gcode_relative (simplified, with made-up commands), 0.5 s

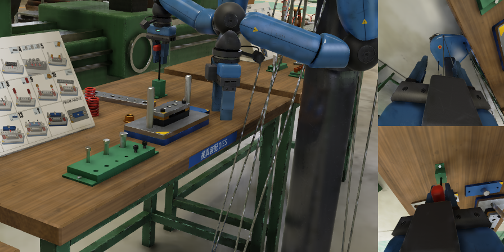R 210 -555 137, 0 -1 -100, -63 77 0, 22. L 284 136 154, 0 0 -100, -14 -99 0, 65. Base. Camera 863 1323 529, -37 -88 -30, -93 36 7

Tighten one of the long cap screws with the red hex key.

T1 G91 G1 X20.2 Y42.3 Z34.8 A-0.3 B1.2 C26.1 S0.0
